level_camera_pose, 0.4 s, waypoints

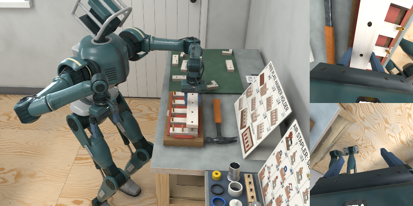R -224 857 1086, 0 100 0, -59 0 -81, 110. L 156 935 1356, -1 100 0, -99 -1 10, 52. Base. Camera 1899, -2 56 83, 100 3 0
R444714522500600500441500419110 L539734589499600500401499510052 B500500500

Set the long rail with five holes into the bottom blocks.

L539736589499600500401499510042
